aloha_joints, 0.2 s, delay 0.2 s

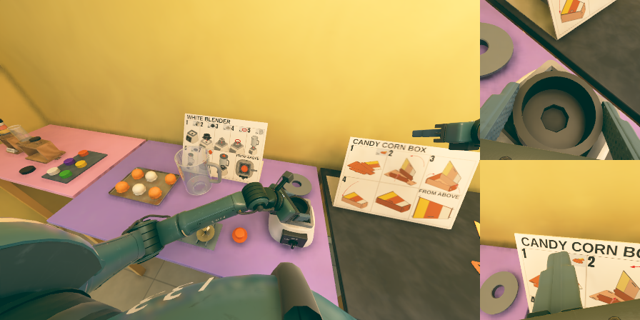R joints 54 48 -21 75 -110 64 -18, 665 -398 353, 78 30 -54, 36 -93 0, 0. L joints 32 16 -56 101 -147 51 4, 473 -88 130, 45 -67 -59, -83 -55 0, 82. Torso joints 468. Base. Head 15 40. Camera 111 22 606, 74 20 -64, 26 -97 0
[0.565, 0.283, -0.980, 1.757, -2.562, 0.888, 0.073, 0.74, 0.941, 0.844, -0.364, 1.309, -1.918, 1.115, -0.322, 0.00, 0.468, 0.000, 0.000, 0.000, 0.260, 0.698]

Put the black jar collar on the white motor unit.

[0.565, 0.283, -0.980, 1.757, -2.562, 0.888, 0.073, 0.85, 0.941, 0.844, -0.364, 1.309, -1.918, 1.115, -0.322, 0.36, 0.468, 0.000, 0.000, 0.000, 0.261, 0.698]
